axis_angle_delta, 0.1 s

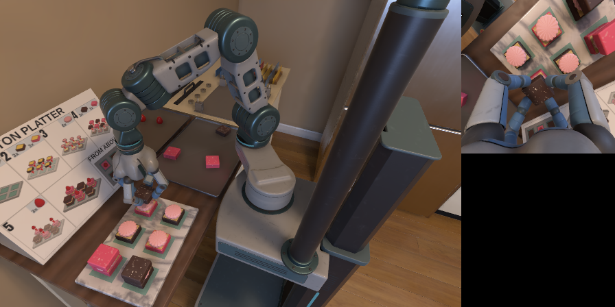R 378 159 105, -1 0 -100, 98 20 -1, 45, tips 0 -31 157, 32 0 157, 0 33 156, -31 0 157. Base. Camera 19 500 645, 24 -72 -66, -93 -36 5

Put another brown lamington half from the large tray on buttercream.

position: 0.2 5.3 -0.2; rotation: 0.15 -0.48 -0.86 0.5; gripper: 3.0; thumb: 0.0 0.4 -0.2; index: -0.8 0.0 -0.3; middle: 0.0 -0.7 -0.3; ring: 0.8 0.0 -0.3
base: 0.0 0.0 0.0
